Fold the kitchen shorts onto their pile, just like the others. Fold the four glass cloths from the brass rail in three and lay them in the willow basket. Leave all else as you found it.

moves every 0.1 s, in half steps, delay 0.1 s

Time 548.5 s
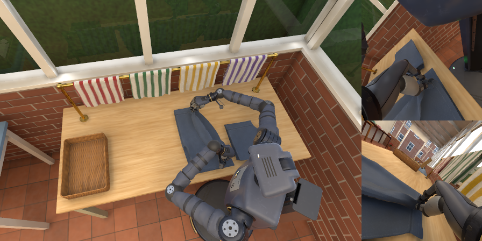C560 R533808446448584484420446474000t517536625i521551626m506550626r487547621l473549609e642763422 L580805354500600500401500486000t517464625i522449626m509448626r487452622l473451609e501769299

R508528503497488506500 L514548500500504500500
R504522502497492506500 L508538501500504500500
R502514500498494504500 L504526502
R500506498 L502512500
L500504498
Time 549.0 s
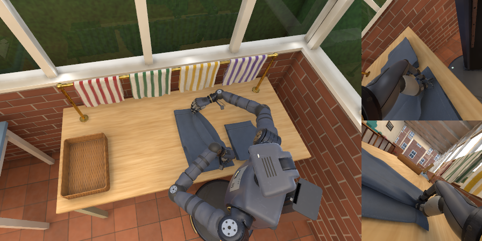C560 R534812446446582479424442470000t517536625i521552626m506550626r487547621l473549609e638769420 L582812355500600500401500488000t517464625i522449626m509448626r487452622l473451609e504773298

hold
hold
hold
R496496498 L494490499
R492488499 L488478497
R488480497502502498500 L481464496502498500500
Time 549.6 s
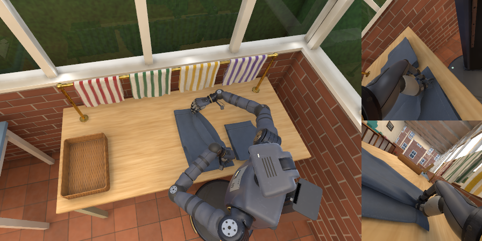C560 R533811446446582479424442470000t517536625i521552626m506550626r487547621l473549609e638769421 L581810354500600500401500488000t517463625i522449626m509448626r487452622l473451609e503772298

R483474496 L475452495
R477468495500504498500 L469442492500498500500e463446496
R473464493500504498500 L463438492498496500500e457434495
R471464493502504498500 L457438491498496500500
R471466493 L456440489500496500500
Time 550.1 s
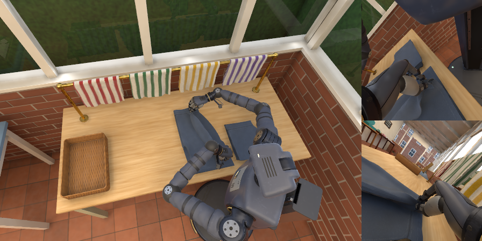C560 R528804444448583481422444472000t517536625i521551626m506550626r487547621l473549609e637765423 L573797353499600500401500485000t517463625i522449626m509448626r487452622l473451609e494761296

R471468491502504500500 L454442489
R469470492502504498500 L452444490500496500500
R463472492502504498500 L444442489
R459472493500506498500e477486511 L436442488498496500500
R454470489500506498500 L428442485498496500500
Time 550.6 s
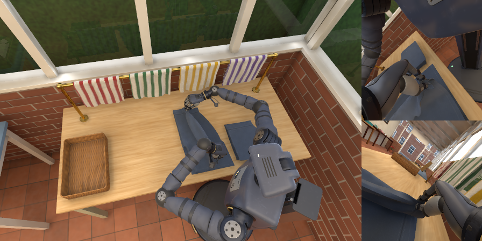C560 R518795442449584484420446475000t517536625i521551626m506550626r487547621l473549609e632763425 L557780350500600500402500482000t517463625i522449626m509448626r487452622l473451609e487752288

R454470489502506498500 L423442483500496500500
R456474489502506498500 L425446483500496500500
R459476491502506498500 L432452486498496500500
R467482492502504498500 L444462489498496500500
R475486495502504498500 L461474491500496500500
